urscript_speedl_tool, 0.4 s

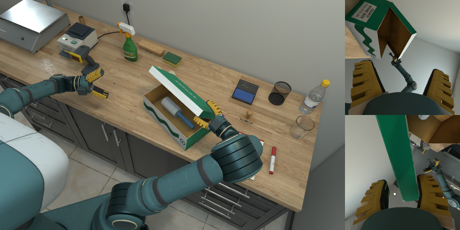R 150 808 586, -63 -1 78, -62 61 -49, 53. L -258 829 730, 100 -2 0, -2 -98 17, 83. Camera 1045, 3 82 57, 100 -3 0

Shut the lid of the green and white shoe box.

speedl(in_tool([0.024, 0.124, -0.005, -0.04, -0.02, -0.68]), a=5) # right
rq_move(103) # right
speedl(in_tool([0.000, 0.000, 0.000, 0.00, 0.00, 0.00]), a=5) # left
rq_move(12) # left
